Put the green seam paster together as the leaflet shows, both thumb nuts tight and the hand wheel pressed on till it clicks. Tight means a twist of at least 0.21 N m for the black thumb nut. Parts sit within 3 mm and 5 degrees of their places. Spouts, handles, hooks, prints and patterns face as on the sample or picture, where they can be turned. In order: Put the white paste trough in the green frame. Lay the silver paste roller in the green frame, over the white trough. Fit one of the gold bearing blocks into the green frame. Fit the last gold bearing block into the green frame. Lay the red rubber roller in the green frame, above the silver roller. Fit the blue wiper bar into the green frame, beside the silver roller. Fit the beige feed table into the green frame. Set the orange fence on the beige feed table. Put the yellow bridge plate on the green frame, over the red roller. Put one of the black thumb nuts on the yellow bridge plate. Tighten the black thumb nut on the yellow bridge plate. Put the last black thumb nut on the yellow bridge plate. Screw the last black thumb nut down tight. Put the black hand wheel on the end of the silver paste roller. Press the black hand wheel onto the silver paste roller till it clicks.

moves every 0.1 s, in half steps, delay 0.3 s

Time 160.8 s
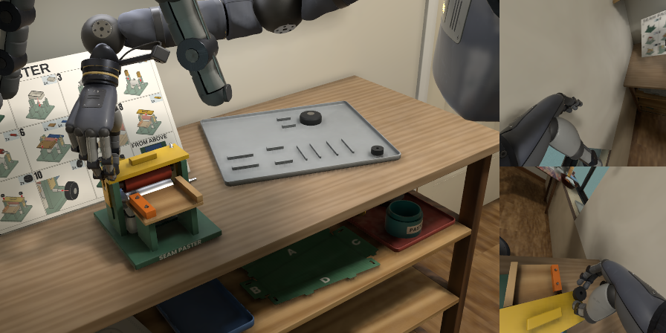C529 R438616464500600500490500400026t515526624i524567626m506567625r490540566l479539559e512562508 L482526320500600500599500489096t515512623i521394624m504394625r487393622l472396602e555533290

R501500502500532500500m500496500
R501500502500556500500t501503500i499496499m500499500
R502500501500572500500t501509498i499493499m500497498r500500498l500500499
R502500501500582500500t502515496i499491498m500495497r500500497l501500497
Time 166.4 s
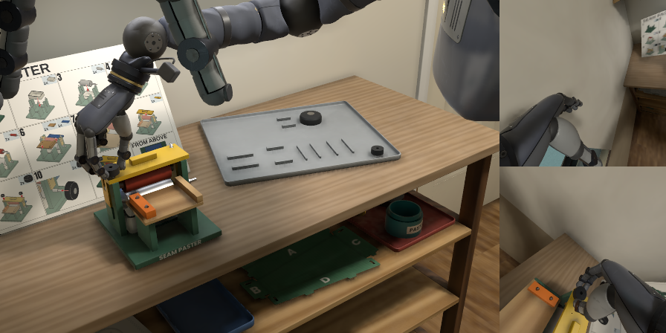C529 R438616464501600500413501451020t515529624i524563625m507564625r490540562l479539556e524569522 L482526320500600500599500489096t515512623i521394624m504394625r487393622l472396602e555533290

R500500500502604499500r500501497l500501498
R500500500502606499500
R500500500502608499500
R502500499501608498500r499501498l500501498
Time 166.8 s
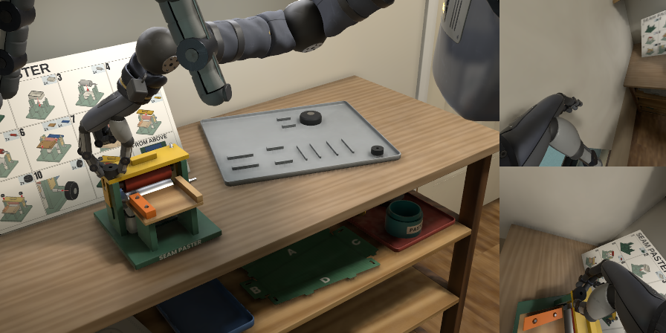C529 R437616464500600499402500521020t514528624i524562626m506564625r490540559l479539554e522576510 L482526321500600500599500489096t515512623i521394624m504394625r487393622l472396602e555533290

R502500499501602498500
R501500498501566498500
Rm500493497r500502499
R504498499500504500500
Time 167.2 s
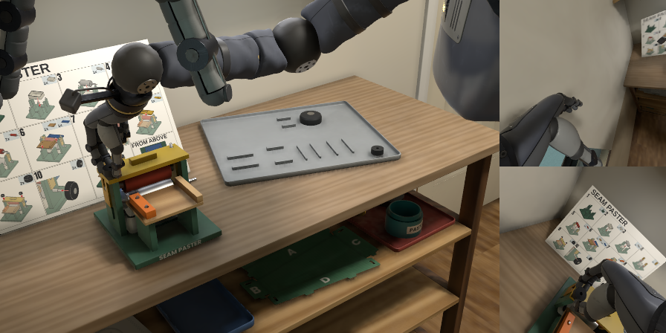C529 R437616464499600499455500589019t514528624i524561626m506563625r490541557l478541551e515575488 L482526320500600500599500489096t515512623i521394624m504394625r487393622l472396602e555533290

hold
R502500499
Rt502512497i499494498m500494498
R501500498499490498500t501504499i499498499m500498499
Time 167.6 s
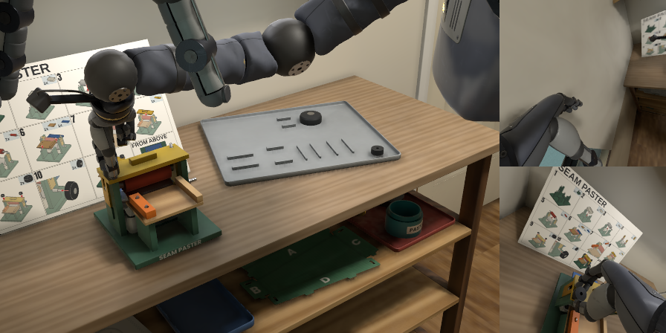C529 R437616464499600500465500594020t514528624i524562626m506563625r490543556l478541551e515574485 L482526321500600500599500489096t515512623i521394624m504394625r487393622l472396602e555533290

R501500498499474498500t500499500i500501500m500501500
R500500500500446500500t500498500i500502500m500502500e516514558
R500500500500418500500t499496500i500502500m500503500
R502500501500406500500t499496500i500503500m500503500
